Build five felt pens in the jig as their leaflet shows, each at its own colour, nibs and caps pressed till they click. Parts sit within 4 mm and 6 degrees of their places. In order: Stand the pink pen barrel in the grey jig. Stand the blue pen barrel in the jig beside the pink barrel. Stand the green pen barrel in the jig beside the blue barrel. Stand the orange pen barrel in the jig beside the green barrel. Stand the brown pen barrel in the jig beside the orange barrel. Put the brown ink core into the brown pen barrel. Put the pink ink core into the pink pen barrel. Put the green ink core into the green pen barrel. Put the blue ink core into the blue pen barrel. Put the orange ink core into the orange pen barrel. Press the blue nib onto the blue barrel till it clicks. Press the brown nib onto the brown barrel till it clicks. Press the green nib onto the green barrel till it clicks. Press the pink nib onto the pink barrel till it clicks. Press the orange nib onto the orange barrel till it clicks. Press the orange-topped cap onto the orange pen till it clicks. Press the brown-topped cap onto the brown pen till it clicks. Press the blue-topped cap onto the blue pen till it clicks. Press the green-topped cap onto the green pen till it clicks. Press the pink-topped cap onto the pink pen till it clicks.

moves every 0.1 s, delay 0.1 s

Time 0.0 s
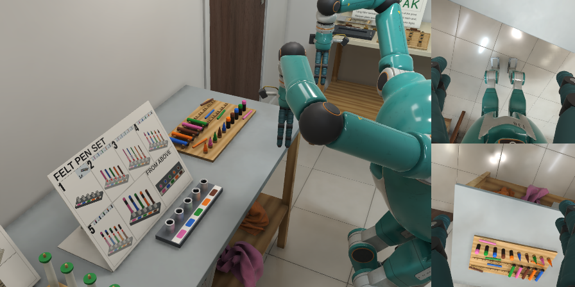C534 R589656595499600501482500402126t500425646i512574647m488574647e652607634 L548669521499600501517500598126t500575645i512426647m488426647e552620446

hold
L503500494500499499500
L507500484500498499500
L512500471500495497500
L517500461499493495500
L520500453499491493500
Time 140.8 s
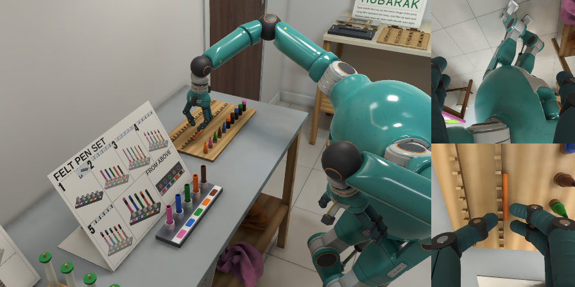C534 R480704588491599505588511454014t500485644i512516645m488516646e547626622 L571669424531591527433500574126t500575645i512426647m488426647e616631372

Rt500506498i500495499m500495499
R500501501t500500501i500501500m500501500
R500507501499500500500t500497501i500501501m500502501
R499513501499501500500t500495502
R499517500e497502498
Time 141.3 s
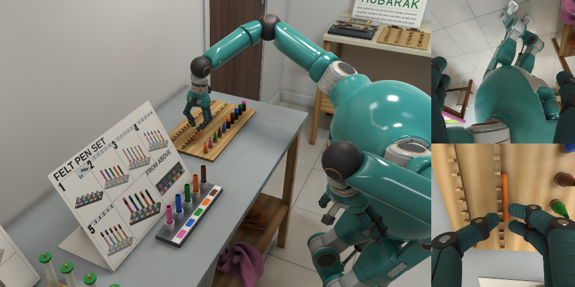C534 R480705588491599505588510454012t500486645i512515646m488515646e547627622 L571669424531591527433500574126t500575645i512426647m488426647e616631372

R500518500e496502497
R500515499
R500512500
R500506500
R500502500
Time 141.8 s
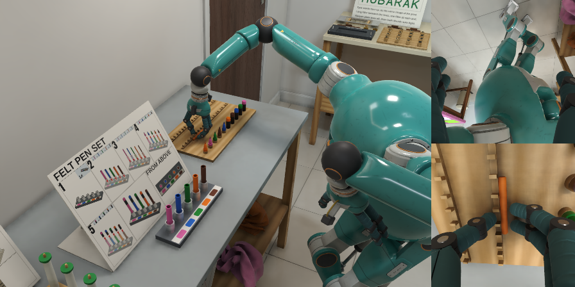C534 R480714588491599505588510453015t500483645i512516646m488516646e544628621 L571669424531591527433500574126t500575645i512426647m488426647e616631372

Rt500504500i500496500m500496500
Ri500495500m500495500
Rt500499500
Rt500502499i500500499m500500499
Rt500504498i500499499m500499499
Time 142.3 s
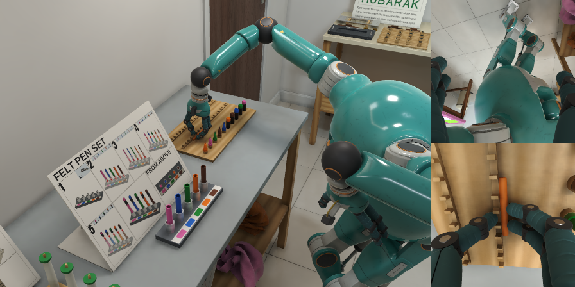C534 R480714588491599505588510453010t500484646i512512647m488512647e544629621 L570669424531591527433500574126t500575645i512426647m488426647e616631372

Rm500500499
Rt500505499m500498500
Ri500499500m500499500
hold
Ri500498500m500499500
hold
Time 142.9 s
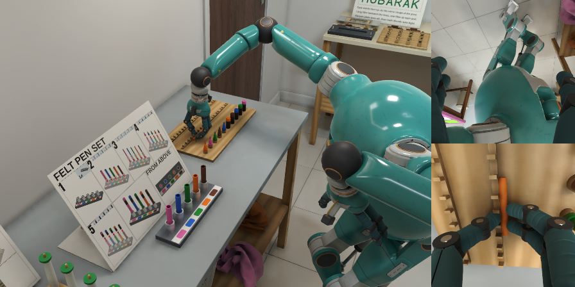C534 R480714588491599505588510453006t500488645i512511646m488511646e544629621 L571669424531591527433500574126t500575645i512426647m488426647e616631372

Rm500498500
Rt500502499
hold
Rt500503499
Rt500502500
hold
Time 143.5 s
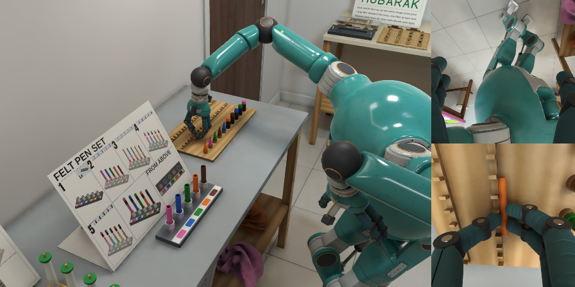C534 R480714588491599505588510453004t500490644i512511646m488510646e544629621 L571669424531591527433500574126t500575645i512426647m488426647e616631372

Ri500498499
Rm500498499
hold
hold
hold
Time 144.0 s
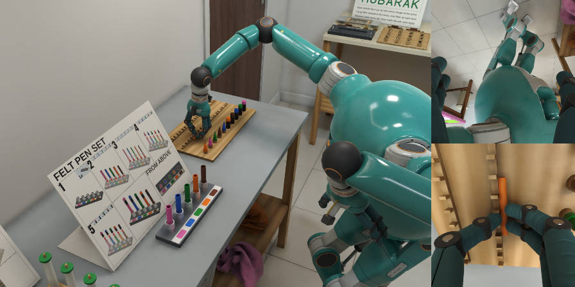C534 R480714588491599505588510453003t500490644i512510645m488510646e544629621 L571669424531591527433500574126t500575645i512426647m488426647e616631372

hold
R504501498500501500500
R509500496
R511500494t500503499i500499500
R511501494500501500500
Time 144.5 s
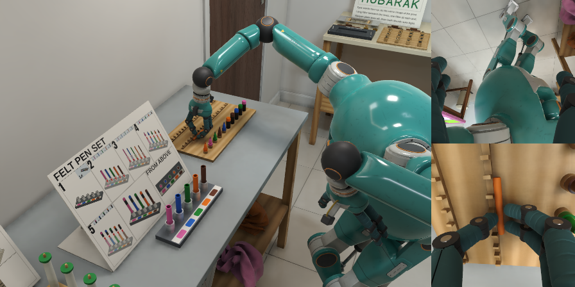C534 R482714587490599505587511452007t500485646i512509645m488509645e545628622 L570669424531591527433500574126t500575645i512426647m488426647e616631372

R509501495
R505501498
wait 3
Ri500501500m500501500
Rt500503498i500504501m500504501
Rt500499499i500507501m500507501
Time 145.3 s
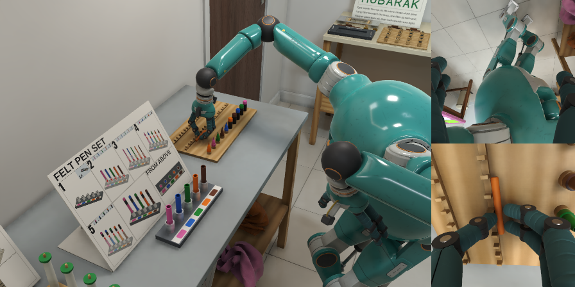C534 R484714586490599505587512452007t500484646i512509645m488509645e546628623 L570669424531591527433500574126t500575645i512426647m488426647e616631372

Rt500498499i500507501m500507501
hold
Rt500499499
hold
Ri500501500
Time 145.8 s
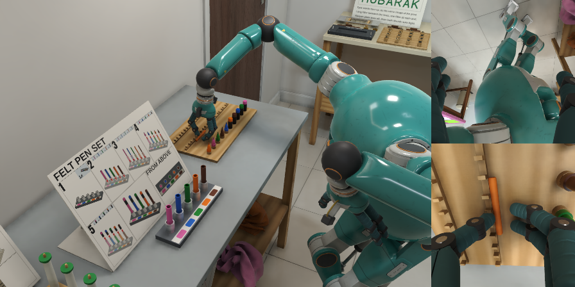C534 R484714585490599505587511452018t500481645i512516646m488516646e546628623 L571669424531591527433500574126t500575645i512426647m488426647e616631372

R500496501500499499500
R500488501499496499500
R500484501499489499500
R500488500499480499500
R501494501499474498500
R501496501499473498500
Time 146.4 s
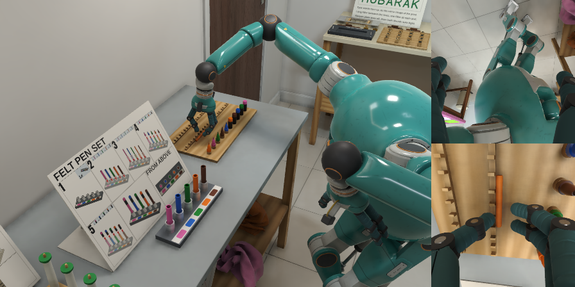C534 R484709586491600502594509467018t500481645i512517646m488517646e548627624 L571669424531591527433500574126t500575645i512426647m488426647e616631372

R501496501500473498500t500491500i500509500m500510500e501498500
R501496500500473498500t500483500i500518500m500518500
R500496500500472498500t500476500i500525500m500525500
R501497501500472498500t500475500i500526500m500526500
R501496501500473498500
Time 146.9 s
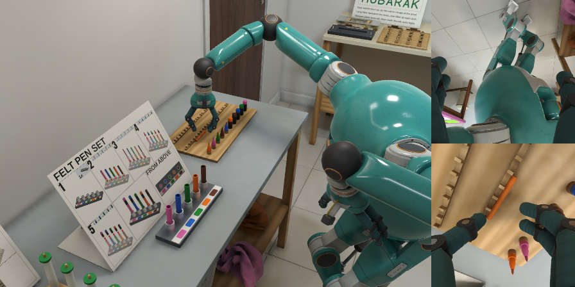C534 R485707586496600498598505518047t500467645i512531647m488531647e549628624 L571669424531591527433500574126t500575645i512426647m488426647e616631372

R501496501501473498500
R501496500501473498500
R502496501501473498500e498497497
R502498501501475499500
R502503501502478499500
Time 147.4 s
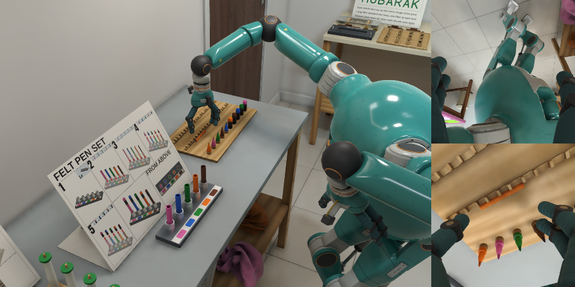C534 R486704586500600498576501565082t500450645i512549647m488549647e548628624 L570669424531591527433500574126t500575645i512426647m488426647e616631372

R502505501501484499500
hold
hold
R500500500500500500500
hold
hold
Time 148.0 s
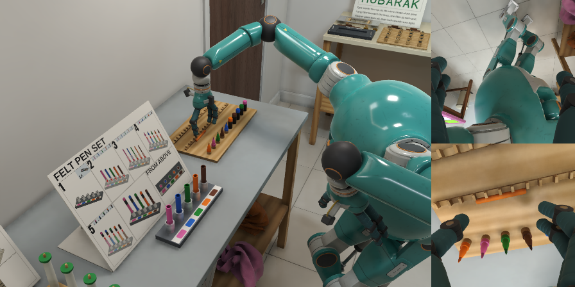C534 R487705587502600500559499581083t500450645i512549647m488549647e547628624 L571669424531591527433500574126t500575645i512426647m488426647e616631372

R498506501501499501500
R496513502501497501500
R496517502500497500500
R496518501500498501500
R498516500
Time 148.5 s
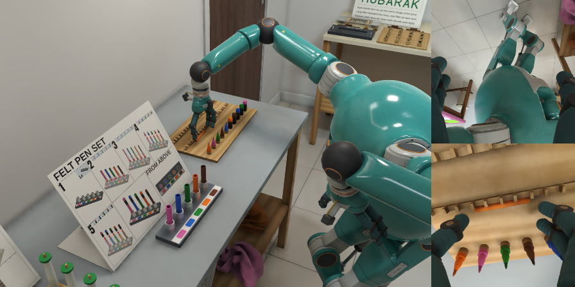C534 R485711588501600501556499583083t500450645i512549647m488549647e546630623 L570669424531591527433500574126t500575645i512426647m488426647e616631372

R500512499
R501509500
R501508500t500504501i500495500m500495500
hold
Ri500495500m500495500
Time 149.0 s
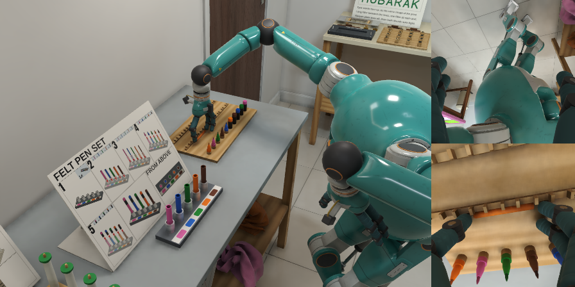C534 R485714587498600500556501583076t500454645i512548647m488548647e546631624 L571669424530591527433500574126t500575645i512426647m488426647e616631372

Rt500501501i500499500m500499500
Rt500504500i500497500m500498500
Rt500506500i500495500m500497500
hold
Rt500507500i500494500m500497500
Rt500507500m500497500
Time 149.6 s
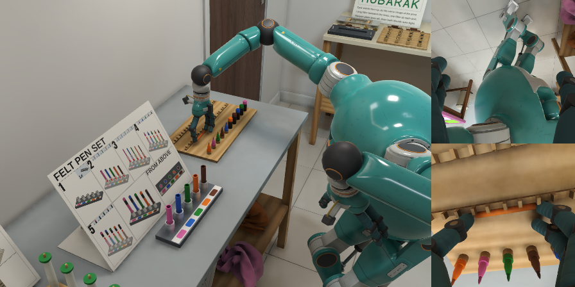C534 R484714587498600499556502583071t500456645i512546647m488542647e546631624 L571669424530591527433500574126t500575645i512426647m488426647e616631372

Ri500493500
Rt500507500m500498500
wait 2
R501504502t500506501i500495500
R501501502t500500501i500499500m500504500
R501501502t500495501i500504500m500508500
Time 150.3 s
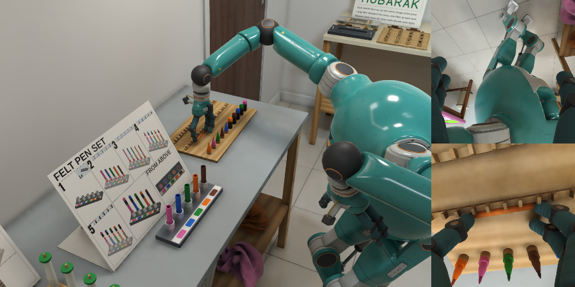C534 R485714587498600499556502583069t500456645i512544647m488540647e546631624 L571669424530591527433500574126t500575645i512426647m488426647e616631372

R500498501t500492500i500506500m500509500
R500490501t500492500i500506500
R500480500
R500476501i500501500
R500479501t500499500
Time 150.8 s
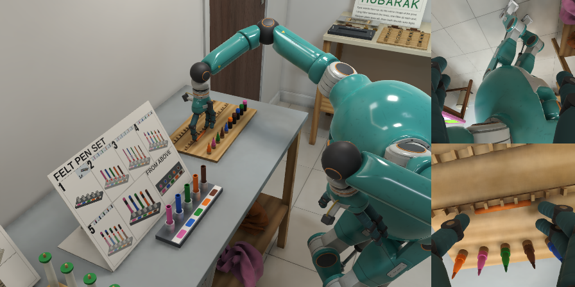C534 R485709588500600501556499583083t500449646i512549647m488549647e546630624 L570669424531591527433500574126t500575645i512426647m488426647e616631372

R500488501t500501500
R501496500
hold
R500500500
R499500501500499499500t500504500i500496500m500496500e498497497
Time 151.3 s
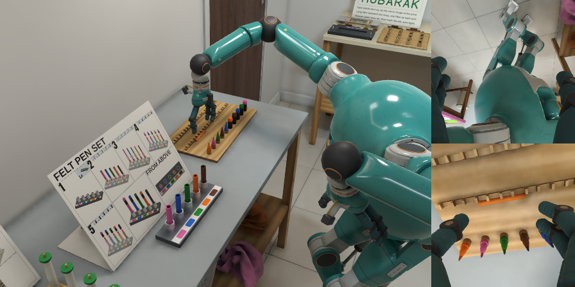C534 R485703588500600501556499583083t500449646i512550647m488549647e548629624 L571669424531591527433500574126t500575645i512426647m488426647e616631372

R497498504502492498500t500512500i500488500m500488500
R496495507504485497500m500488500
R496494508506481496500t500509500i500488500m500488500
R496495508506480496500t500506500i500488500m500488500
R496495508506481497500t500511500i500490500m500495500
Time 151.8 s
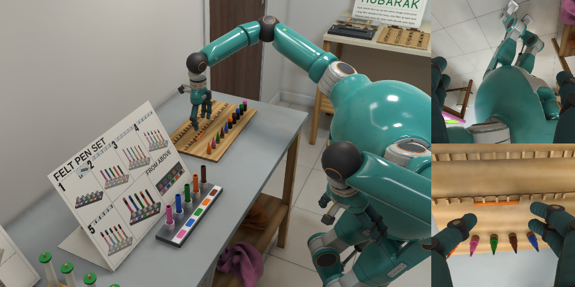C534 R484702591504600507539492592061t500460646i512538647m488538647e545628622 L571669424531591527433500574126t500575645i512426647m488426647e616631372

R496495508505483498500t500506500i500495500m500495500
R497496505503490499500t500505500i500496500m500496500
Rm500498500
Rt500505499i500495499m500496499
Rt500502500i500498500m500498500
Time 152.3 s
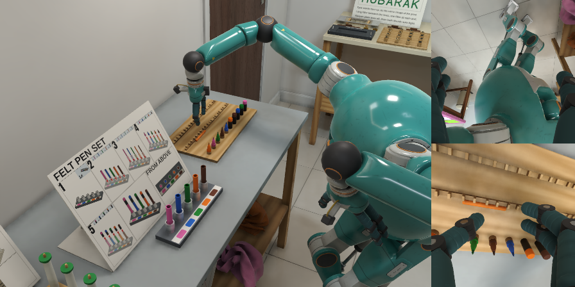C534 R482699594505599515516484598044t500468646i512529647m488529647e544627620 L571669424531591527433500574126t500575645i512426647m488426647e616631372

R500500500500498500500i500500499m500499500
R499500500501491500500i500501500
R497501499501484499500
R497501499501480499500e499498498
R497500499501479500500
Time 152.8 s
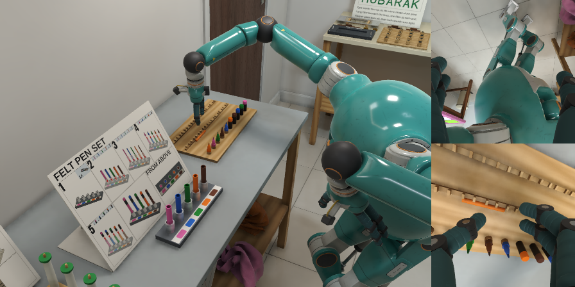C534 R482699594504599516503483599040t500470646i512527646m488528647e543628620 L571669424531591527433500574126t500575645i512426647m488426647e616631372

R497499499501479500500
R496499499501481500500
R497500500500489500500
hold
R500500500500500500500
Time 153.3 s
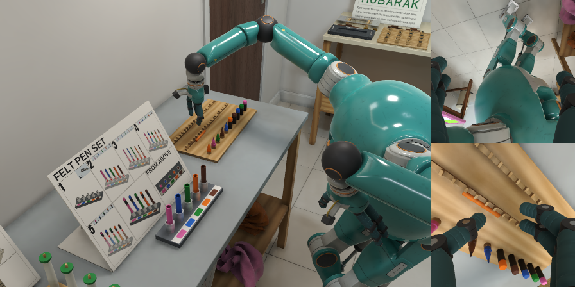C534 R480699594498598518470482594040t500470646i512528646m488528647e544627620 L571669424531591527433500574126t500575645i512426647m488426647e616631372

hold
R500502500
R500508500
R500516500
R500521500
R500522500
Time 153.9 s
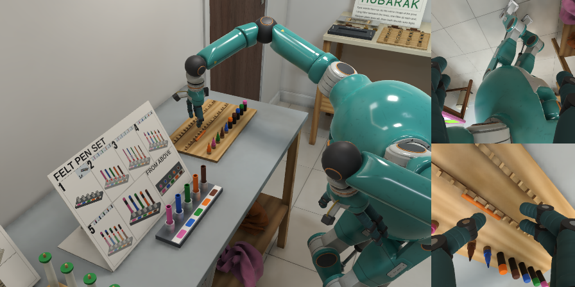C534 R480703594498598518470482594040t500470646i512528646m488528647e543628620 L571669424531591527433500574126t500575645i512426647m488426647e616631372

R500519500
R500514500
R500509500
R500505500
R502505500e500498499
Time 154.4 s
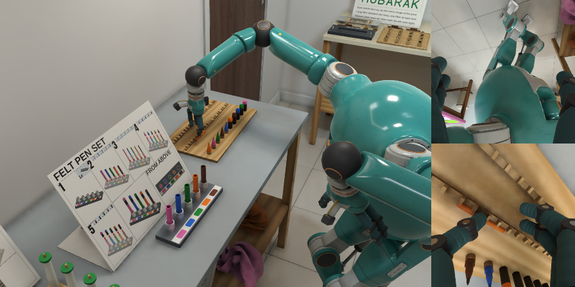C534 R480711593498598518470482594039t500472645i512528646m488528647e542631619 L571669424530591527433500574126t500575645i512426647m488426647e616631372

R504504500
R506504499
R507504499
R506504499t500496501
R506502500t500495502
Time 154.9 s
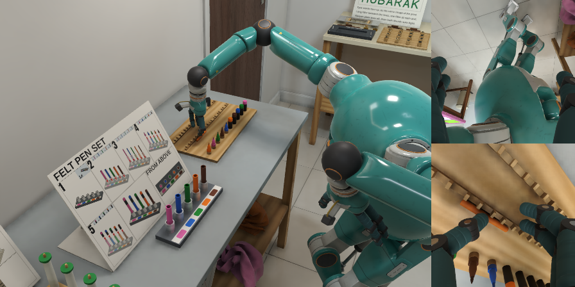C534 R481711592497598518470482594037t500474645i512528646m488528647e542630620 L571669424531591527433500574126t500575645i512426647m488426647e616631372

R504495500
R502486501t500495502
R500480500t500499500
R500481500t500502499
R499489500
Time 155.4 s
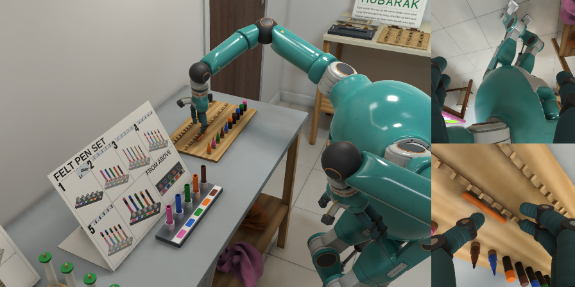C534 R483706592498598518470482594042t500468647i512528646m488528647e544629621 L571669424531591527433500574126t500575645i512426647m488426647e616631372

hold
R500500500
hold
R500498499
R500490498
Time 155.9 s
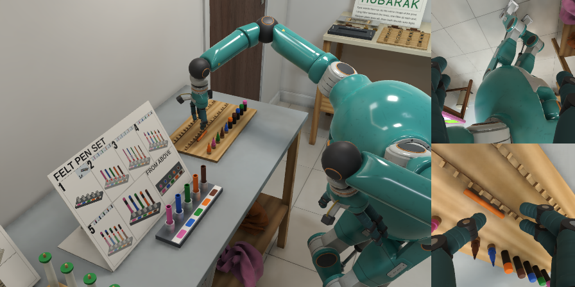C534 R483703592498598519470482594040t500471645i512528646m488528647e545628621 L571669424531591527433500574126t500575645i512426647m488426647e616631372

R500479498
R500466498
R500456499e506484498
R500450500
R499448500
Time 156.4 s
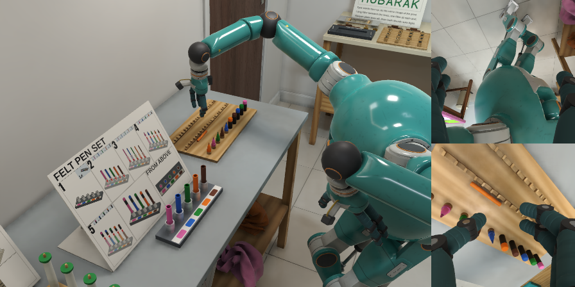C534 R483686591498598518470482594040t500471645i512528646m488528647e546624621 L571669424531591527433500574126t500575645i512426647m488426647e616631372

R499455500
R500465500
R500481500
hold
hold
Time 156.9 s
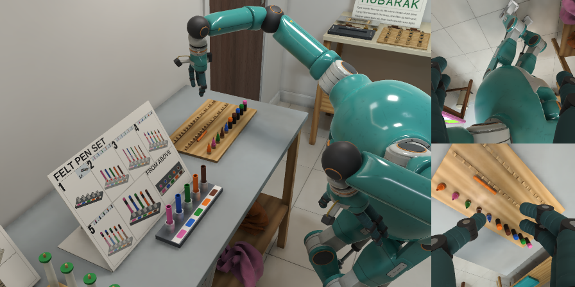C534 R483668591498598518470482594040t500471645i512528646m488528647e548618619 L571669424531591527433500574126t500575645i512426647m488426647e616631372

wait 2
R500500500
B501503496
B505508490
B509514482
B512520476
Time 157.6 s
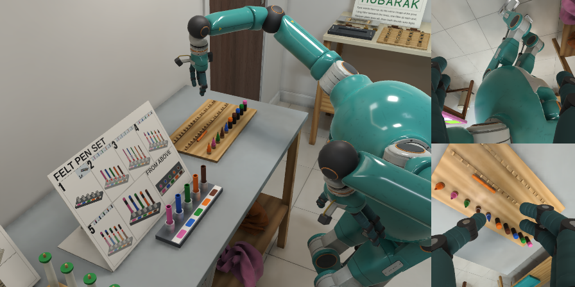C534 R484668592498598518472482594040t500471645i512528646m488528647e548618618 L568669423531591526435500576126t500575645i512426647m488426647e614631370

B515525470
B517528465
B519531461
B521533458
B522534457
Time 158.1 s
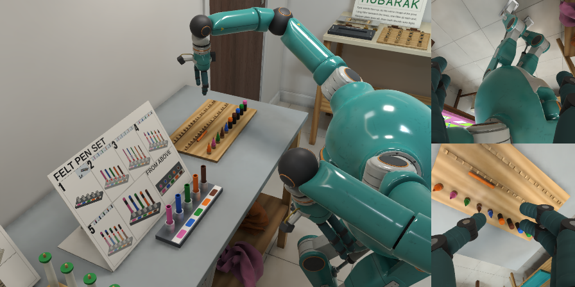C534 R487668594501598518484482597040t500471645i512528646m488528647e554618612 L549669416534591522445500583126t500575645i512426647m488426647e589631359

B522534457
B521533459
B519531461
B518528464
B515525469
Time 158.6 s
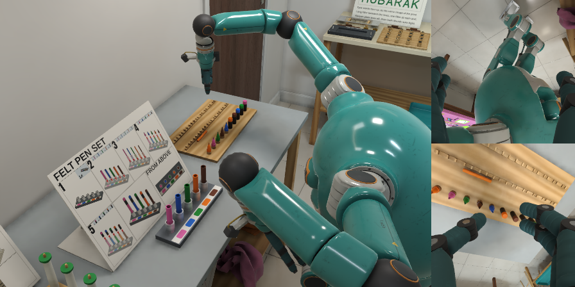C534 R492668596504598518500482598040t500471645i512528646m488528647e561618604 L524669410537591517459500591126t500575645i512426647m488426647e555631347

B512520475
B509515481
B506509488
hold
hold
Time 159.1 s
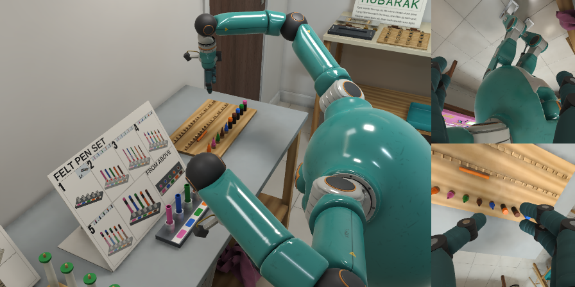C534 R494668597505598518507482598040t500471645i512528646m488528647e564618598 L512669409539591514466500594126t500575645i512426647m488426647e536631344

hold
hold
hold
R497498496
R494499493499502500500t500496500i500505500m500505500
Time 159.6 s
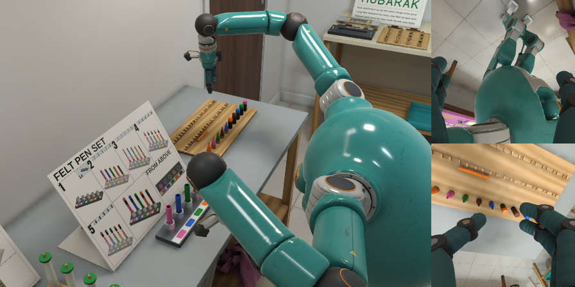C534 R494668597505598518507482598040t500471645i512528646m488528647e564618598 L513669409538591514466500594126t500575645i512426647m488426647e536631344

R491511488498507501500t500488500i500513500m500513500
R488525485496513502500t500480500i500521500m500521500
R488535485494518502500t500482500i500518500
R490539487493522503500
R492541490493522504500
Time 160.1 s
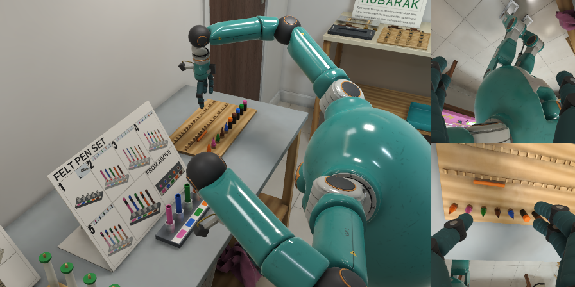C534 R488679590506599510529489595077t500452646i512547647m488547647e559621597 L513669409538591514466500594126t500575645i512426647m488426647e536631344

R495542493494521505500e499510504
R498541496496516504500e499510504
R499536497498509502500
R500529499499504501500
R500522500
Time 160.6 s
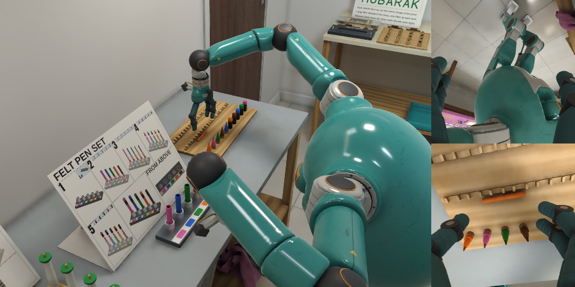C534 R486701587501600501556498583083t500449646i512549646m488549647e557627599 L513669409538591514466500594126t500575645i512426647m488426647e536631344

R500511500
R500503500
hold
hold
R501506501
R502513502
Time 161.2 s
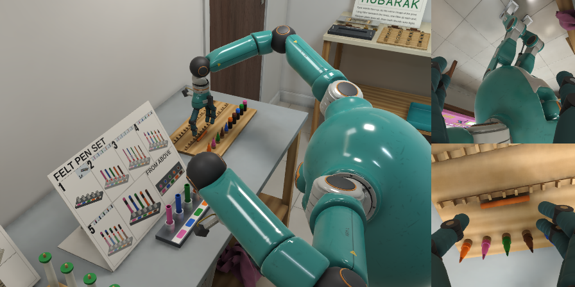C534 R486705587501600501556499583083t500449646i512549646m488549647e556629600 L513669409538591514466500594126t500575645i512426647m488426647e536631344

R502518502
R501519501499500501500
R500516500
R501512500500500500500
hold
